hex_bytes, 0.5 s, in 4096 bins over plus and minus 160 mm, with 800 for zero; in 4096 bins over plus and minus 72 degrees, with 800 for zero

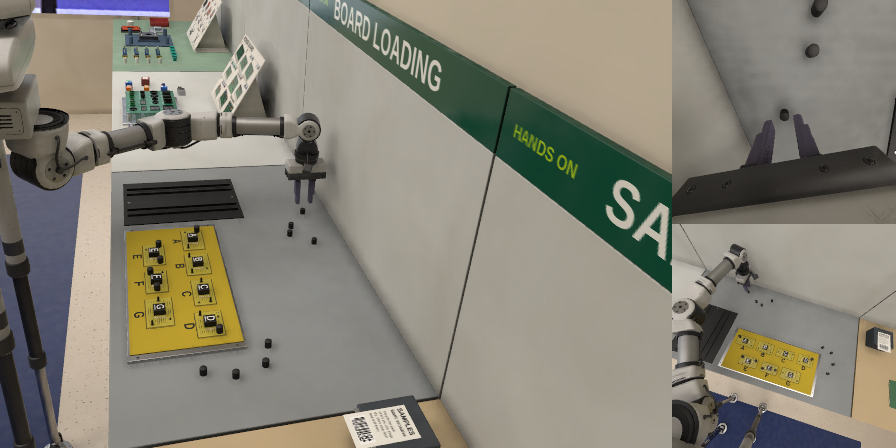R -24 830 1645, 0 100 0, -96 0 -29, 27. Base. Camera 1729, 4 48 88, 100 -9 0

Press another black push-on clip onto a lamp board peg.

802801943800800800C01800800800
